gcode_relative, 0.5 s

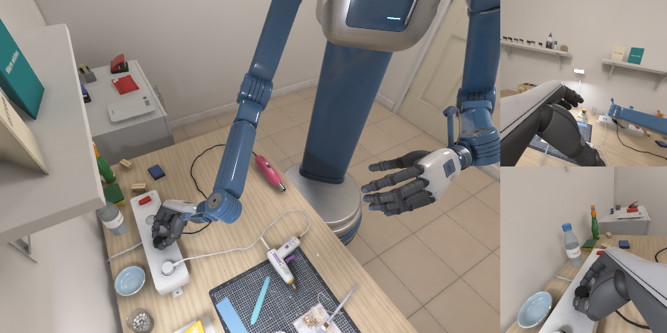R 809 -529 826, 56 -41 -72, -58 -81 0, 16, tips 22 40 176, 21 90 178, 9 64 89, -14 60 79, -31 60 72. L 599 59 1089, 3 -83 -56, -91 21 -35, 136, tips 21 15 175, 30 -148 177, 6 -149 178, -18 -150 173, -40 -147 146. Camera 1132 -123 1628, -65 -19 -73, -28 96 0

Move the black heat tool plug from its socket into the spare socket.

T1 G91 G1 X-1.7 Y0.2 Z6.4 A0.0 B0.0 C0.0 S0.6
T1 M100 (thumb) 1.0 5.9 -3.9
T1 M100 (index) 1.4 -5.8 -4.3
T1 M100 (ring) -0.8 1.3 -0.5
T1 M100 (little) 0.3 0.1 1.1
T2 G91 G1 X-1.3 Y0.6 Z0.6
